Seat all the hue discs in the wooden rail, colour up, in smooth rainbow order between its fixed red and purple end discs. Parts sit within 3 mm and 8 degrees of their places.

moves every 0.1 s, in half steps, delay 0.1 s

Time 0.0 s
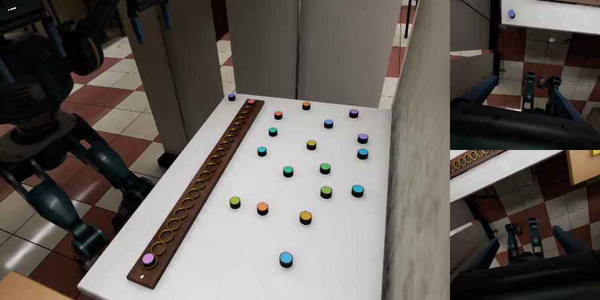C539 R394557402501600500447500415110e323521386 L439576481500600501448501415110e413538549

hold
B503500501
B510500502
B519499503
B529499505
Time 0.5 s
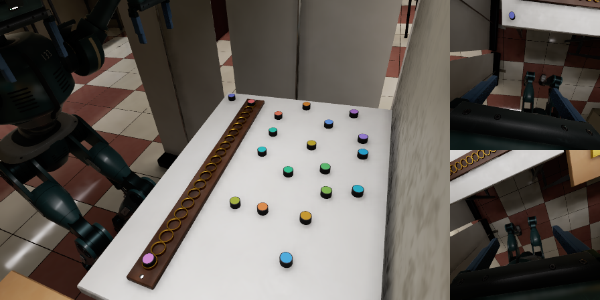C539 R398557400501600500448500415110e327521384 L443575479500600500448501414110e416538547

B539498507
B547498509
B554498510
B559498511
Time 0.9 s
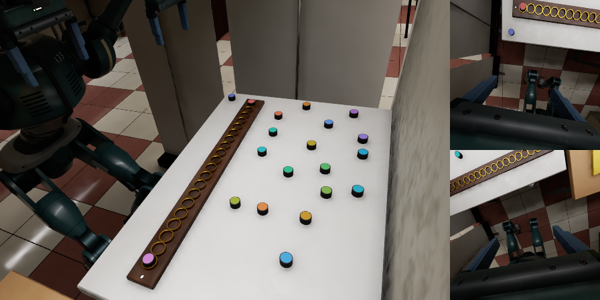C539 R416557391501600500450500413110e345521374 L459575471500600501451501413110e430538539

B563498512
B567498513
B569498513
B569498513
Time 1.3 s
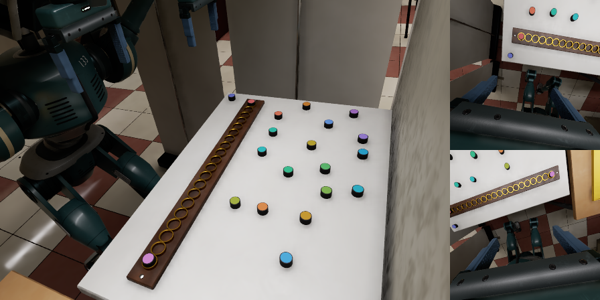C539 R443557379501600500453500412110e373521359 L483576461500600501454501411110e452538527

B568498513
B565498513
B561498512
B555498510
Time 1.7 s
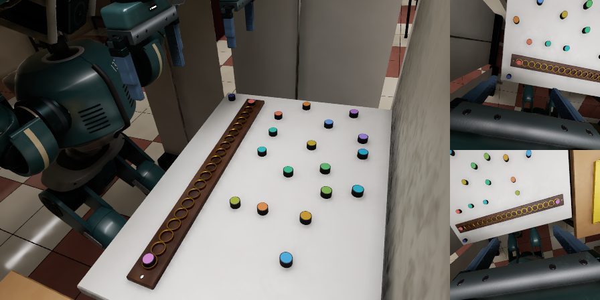C539 R471558368501600500457500410110e401521346 L507576452500600501457501410110e473538517

B550498509
B541498508
B533499506
B524499505
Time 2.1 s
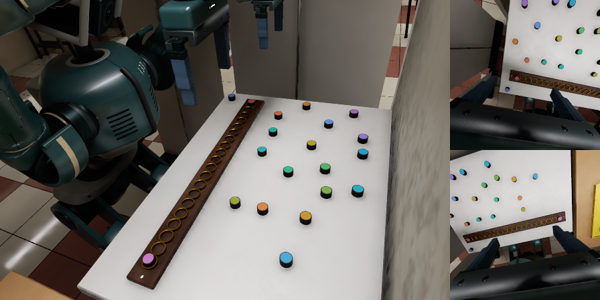C539 R489557361501600500459500409110e420521337 L523576446500600501460501409110e488538510

B514499503
hold
hold
hold
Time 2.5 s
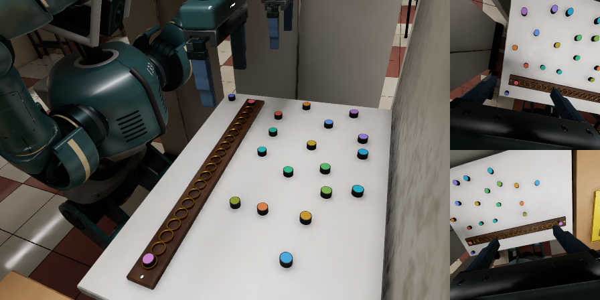C539 R492557360501600500459500409110e423521335 L526576445500600501460501408110e491538509

hold
hold
hold
R490502482500500500460e494508480 L515512488500500500460e515508491
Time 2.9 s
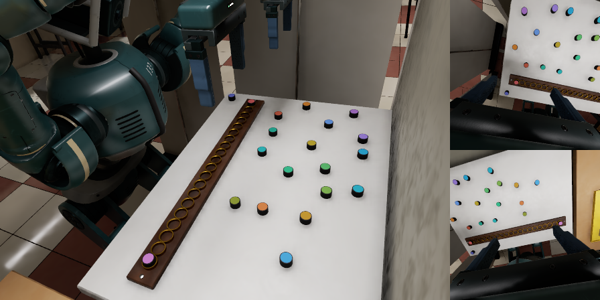C539 R492557360501600500459500409110e423521336 L526576445500600501460501408110e491538509

R481504459500500500460e485516457 L533528474499500497460e532516480
R472508432500500500460 L551544457499500494460
R463508417 L565554447495500492460
R457508408 L571560441494500491460
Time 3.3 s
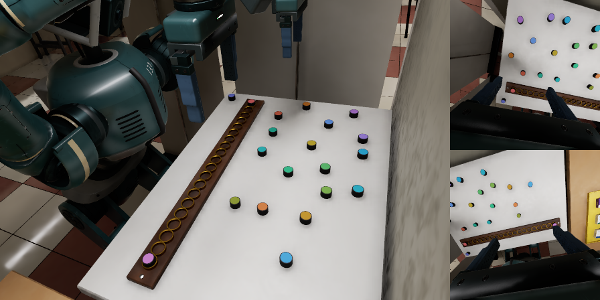C539 R486559347501600500460500409106e417525325 L536584437503600499460501408081e498541502

R457508408500500500460 L574562441495500490463
R457508408500500500460 L574562441495500490500e534514443
R459508409499500502460 L574560441495500490500e532514440
R457512408499500502465 L574560441495500490500e535522439
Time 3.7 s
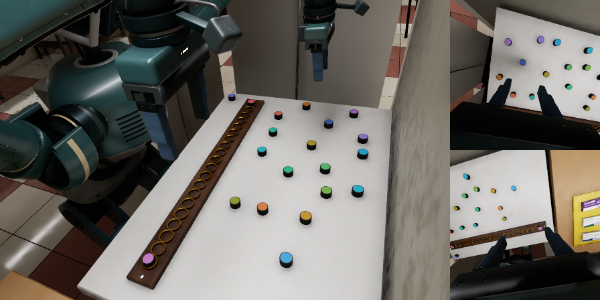C539 R477560327501600500460501409070e407532314 L552597424510599496460500408045e506544490

R463516414e464540456 L576562442495500490500e535530439
R470524436e473538464 L573564442495500490500e533534438
R481530459e479526477 L569566445495500490500e529538440
R492518483 L557568456495500490500e523538453
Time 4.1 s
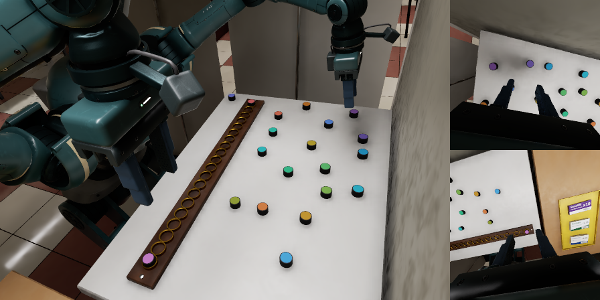C539 R470565313501600500460501409044e401539306 L567611411516598493460500409044e513552476

L544568469496500488500e521544475
L526560481495500490500e518540495
L513548491495500492500e511528505
R499500502 L505528496
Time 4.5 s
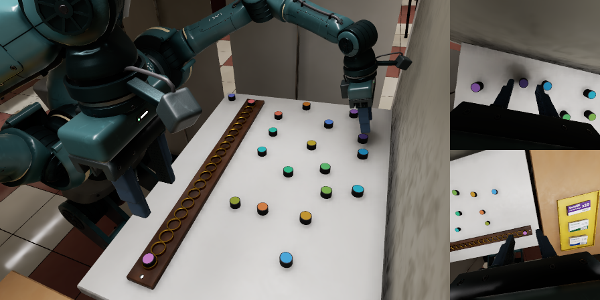C539 R470566312501600500460500409044e400539306 L573624407523597490459500409044e517560473

L501514498
L500506500
hold
hold
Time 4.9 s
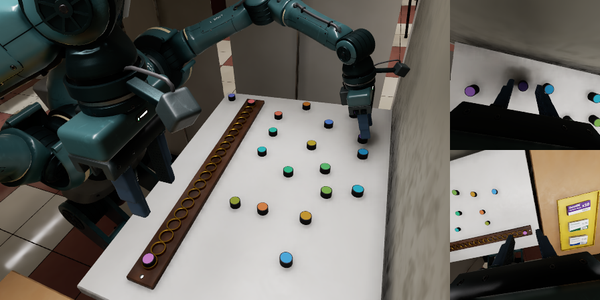C539 R470566313501600500460500409044e400540306 L573626407523597490459500409044e517561473

hold
L501514503500500500496
L501528503500500500488
L501528503
L500520500
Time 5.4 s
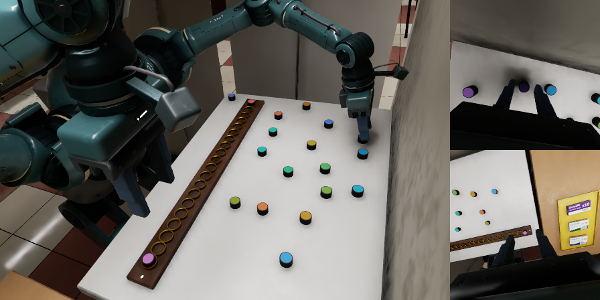C539 R470566313501600500460500409044e400540306 L573630407523597489459500409032e518563473

hold
hold
L500500500
L500500500500500500483
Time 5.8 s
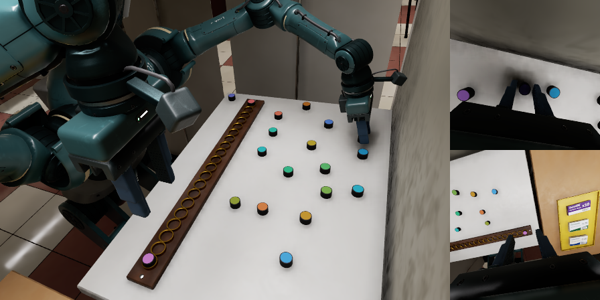C539 R470566313501600500460500409044e400540306 L573632407523597490459500409032e518563473

hold
hold
hold
hold
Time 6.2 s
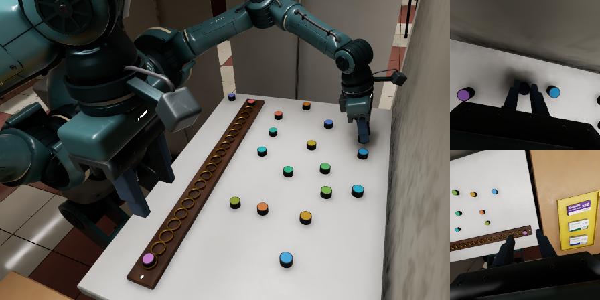C539 R470566313501600500460500409044e400540306 L573632407523597490459500409022e518563473

hold
L500492500
L500480500500504500500
L492462495498510499500
L479450489500518500500
L456452476500524500500e488470507
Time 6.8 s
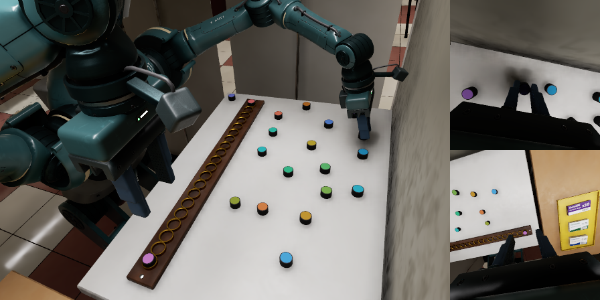C539 R470566313501600500460500409044e400540306 L572626406523597488455500411022e517561474

L430466462500530500500e488468504
L408480450500534500500
L403492447500534500500
L403498444500532500500
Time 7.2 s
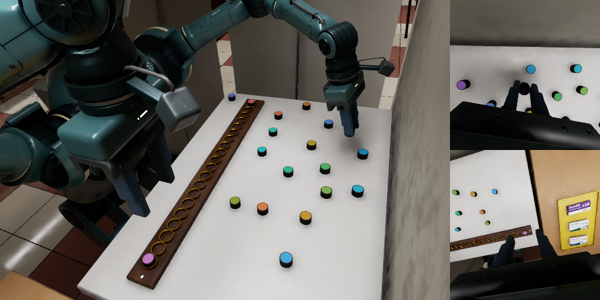C539 R470566312501600500460500409044e400539306 L556619398520596483436500424022e515555475

L403502444502532501500e492486478
L402500446500534500500e491484473
L403500447500534500500e494488472
L403500447499534502500e496490466
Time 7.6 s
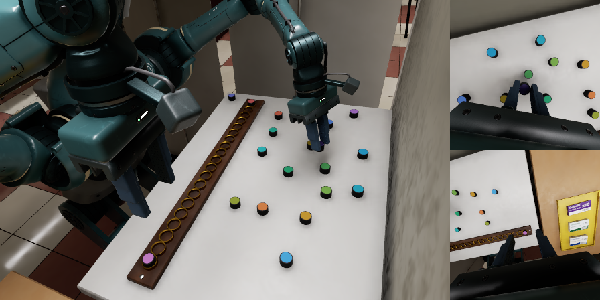C539 R470566312501600500460500409044e400540306 L535619386516597479419501442022e513552469

L403500447499534502500e494492461
L402500446500534500500e492492454
L403500447500532500500e489494450
L403500447500532500500e489496447
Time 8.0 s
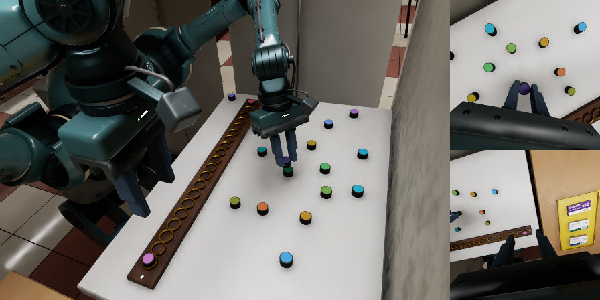C539 R470566313501600500460500409044e400539306 L514619375510597476407501464022e512550460

L402500446499534502500e486498444
L403500447499534502500
L403500447500534500500
L405500448500532500500
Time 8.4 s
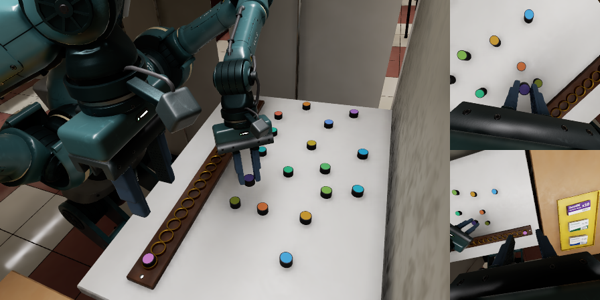C539 R470566313501600500460500409044e400539306 L493619363503597474401500488022e508550447

L402500449500532500500e471504434
L402500449499534502500e467504433
L403500447499534502500
L407502449499534502500
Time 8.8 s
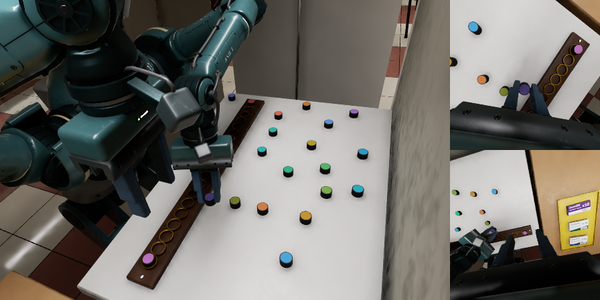C539 R470566313501600500460500409044e400539306 L472619352497597475401500513022e501552432

L417504456500532500500
L435510465500530500500
L454518475499524502500
L474520485497516501500
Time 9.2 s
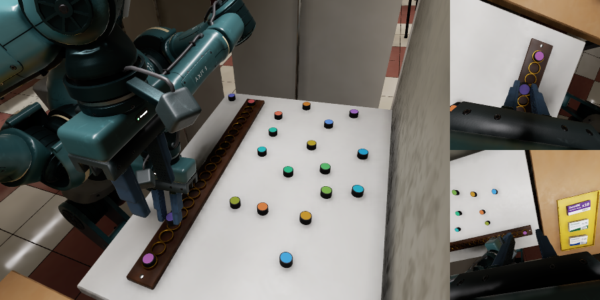C539 R470566312501600500460500409044e400539306 L455621343491597477407500536022e495557421

L492516495e494502491
L498508499
L500502500
hold
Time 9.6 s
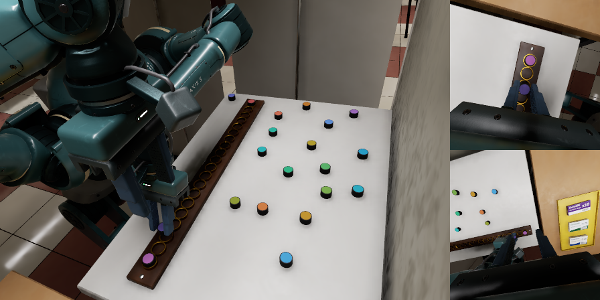C539 R470566313501600500460500409044e400539306 L453624342489596476409500540022e494557420

hold
hold
L500506500
L500514500
L499518502
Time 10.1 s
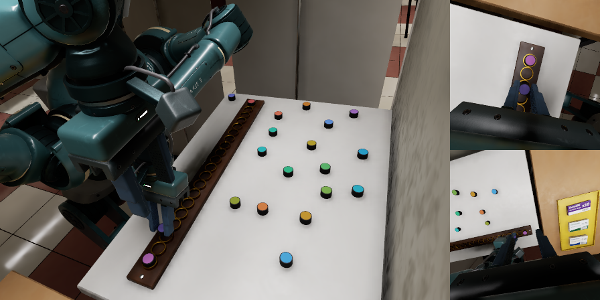C539 R470566313501600500460500409044e400539306 L453625342489596476408500540022e494558420

L502518501
L502516501
L500512500
L500508500
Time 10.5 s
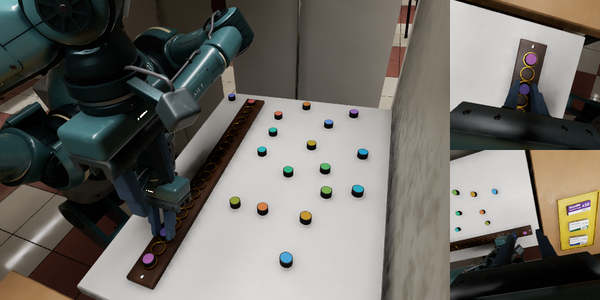C539 R470566312501600500460500409044e400539306 L453629342489596476409500540022e495559419

hold
hold
L500502500500500500510
hold
hold
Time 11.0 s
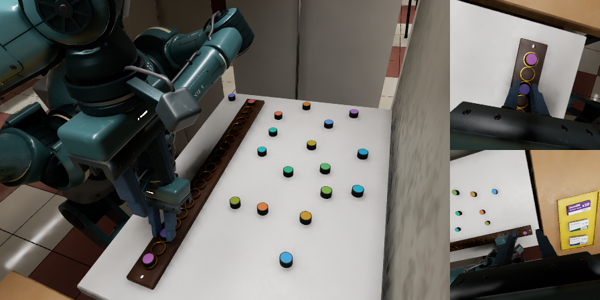C539 R470566313501600500460500409044e400539306 L453629342489596476408500540029e495559419

hold
L500492500501500498512
L503482499503500499500
L516474501503500499500
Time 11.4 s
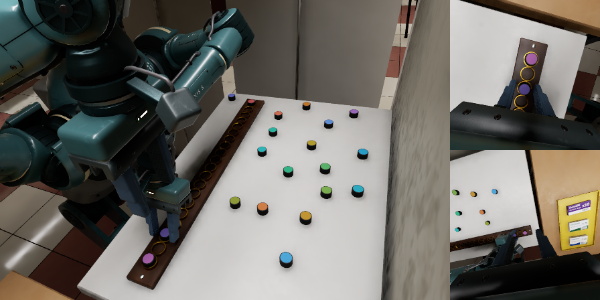C539 R470566312501600500460500409044e400539306 L453628342490597476408500540044e495559419

L540472504504500498500
L564478508507500497500
L584488509508500498500e522502521
L598494511509500497500e524508522
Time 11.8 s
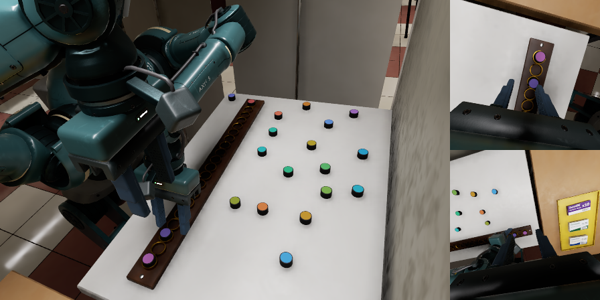C539 R470566313501600500460500409044e400539306 L463623343491598480408500540044e498558423

L601498510508500495500e521510519
L599500509508500495500e518512516
L599500509508500495500e516514513
L598502511509500497500e512516508
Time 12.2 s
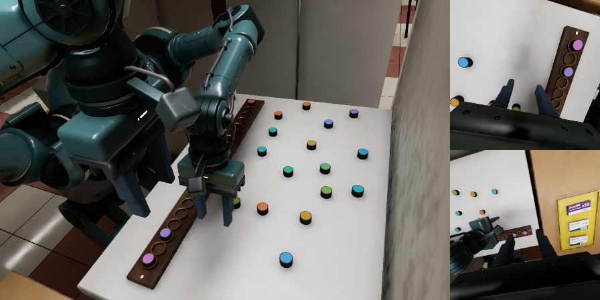C539 R470566313501600500460500409044e400539306 L485622345494599486409500540044e502561427

L601500510509500497500e508516503
L599500512508500495500e505514496
L598502511508500495500
L593504510508500495500
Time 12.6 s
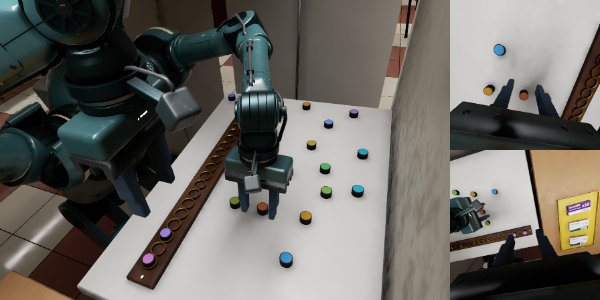C539 R470566312501600500460500409044e400539306 L506622348496600493409500541044e504565426

L583512508508500495500
L565518506508500495500
L541526503508500495500
L521524501
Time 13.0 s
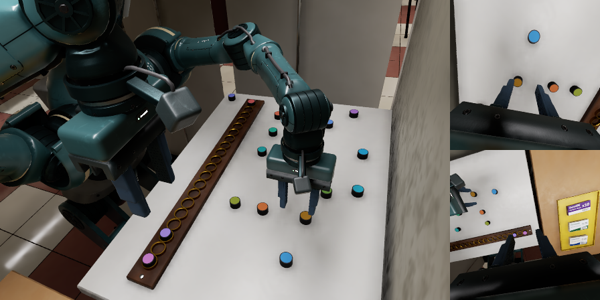C539 R470566313501600500460500409044e400539306 L523625349499600499409499541044e502571421

L507516500
L504508500
hold
hold
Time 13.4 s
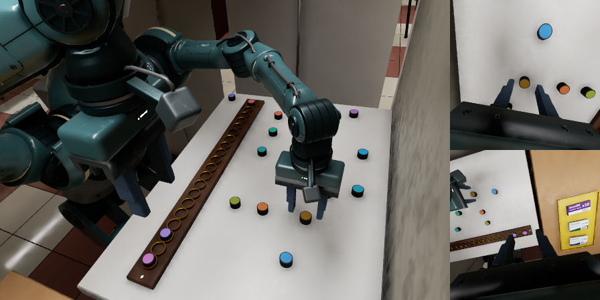C539 R470566313501600500460500409044e400539306 L524628349500600500409500541044e502572421

hold
L500510500500500500496
L501518498500500500488
L501518498
